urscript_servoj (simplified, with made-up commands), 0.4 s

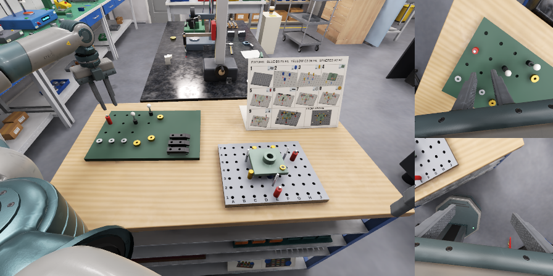R joints 102 55 -85 129 -75 98 -105, 453 -260 224, 0 0 -100, 0 -100 0, 128. L joints 85 87 -80 84 -90 95 -109, 464 708 138, 0 -1 -100, 96 -29 0, 32. Torso joints 724. Base. Head 31 45. Camera 124 43 582, 61 36 -71, 51 -86 0
right: servoj([1.7877, 0.9674, -1.4761, 2.2509, -1.3020, 1.7024, -1.8342])
right: rq_move(0)
left: servoj([1.4903, 1.5109, -1.4038, 1.4748, -1.5706, 1.6587, -1.9039])
left: rq_move(191)
set_torso([0.724])
set_base([0.000, 0.000, 0.0000])
set_head([0.5395, 0.7837])

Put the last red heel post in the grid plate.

right: servoj([1.7876, 0.9685, -1.4762, 2.2510, -1.3019, 1.7027, -1.8351])
left: servoj([1.4021, 1.4924, -1.4372, 1.3015, -1.5729, 1.5332, -2.0595])
set_base([0.000, 0.000, -0.0003])
